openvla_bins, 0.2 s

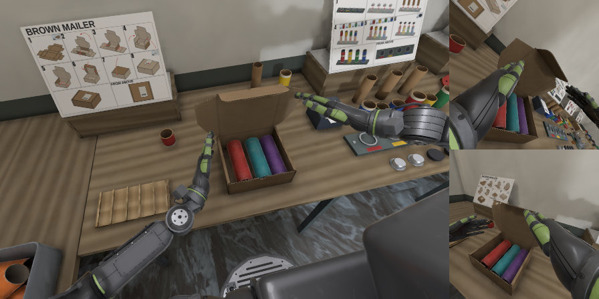R 227 -51 571, -60 45 66, -38 -89 25, 29, tips 55 104 75, 26 143 97, 4 153 102, -18 145 97, -40 123 85. L 22 19 606, 90 -36 24, 43 72 -54, 29, tips 55 -104 74, 27 -143 97, 5 -153 102, -18 -144 98, -40 -123 85. Base. Camera 686, -3 -59 -81

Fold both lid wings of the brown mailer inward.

133 123 133 118 118 152 77 128 128 128 128 128 128 128 128 128 128 128 128 128 128 128 114 124 125 128 123 120 77 128 128 128 128 128 128 128 128 128 128 128 128 128 128 128 128 128 128
